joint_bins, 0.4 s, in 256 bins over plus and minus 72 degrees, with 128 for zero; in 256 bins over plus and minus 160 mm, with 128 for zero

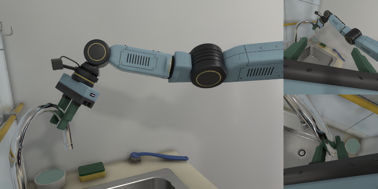R joints 80 34 -36 29 56 -70 128, 695 -492 292, 58 6 -81, 49 -82 29, 24. L joints 41 11 -29 143 -131 72 21, 338 -41 469, 40 -91 -7, -91 -41 10, 110. Torso joints 447. Camera 672 116 480, -32 -92 -22, -94 34 -5

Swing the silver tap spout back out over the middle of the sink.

110 142 123 179 118 118 183 0 128 128 128 128 128 128 128 255 128
